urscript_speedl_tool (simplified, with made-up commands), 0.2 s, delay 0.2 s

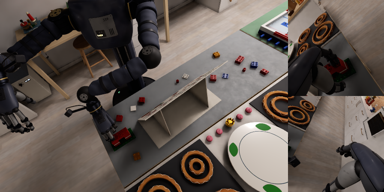R -504 458 269, 0 100 0, 29 0 -96, 96, tips 15 -12 123, 21 106 124, 4 106 125, -13 107 122, -28 104 102. L -299 713 277, 0 100 -2, -52 2 86, 50, tips 15 -13 124, 24 -77 124, 6 -78 123, -10 -40 66, -22 -39 60. Base. Camera 796, -15 83 54, 98 17 0

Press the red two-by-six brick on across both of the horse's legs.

right: speedl(in_tool([0.000, 0.000, 0.000, 0.00, 0.00, 0.00]), a=5)
right: rq_move(0)
right: set_thumb([0.000, 0.000, 0.000])
right: set_index([0.000, 0.000, 0.000])
right: set_middle([0.000, 0.000, 0.000])
right: set_ring([0.000, 0.000, 0.000])
right: set_little([0.000, 0.000, 0.000])
left: speedl(in_tool([0.003, 0.012, -0.084, 0.05, 0.02, 0.00]), a=5)
left: rq_move(112)
left: set_thumb([0.000, 0.000, 0.000])
left: set_index([-0.002, -0.009, 0.002])
left: set_middle([-0.004, -0.004, 0.005])
left: set_ring([0.000, 0.000, 0.000])
left: set_little([0.000, 0.000, 0.000])
set_base([0.000, 0.000, 0.00])
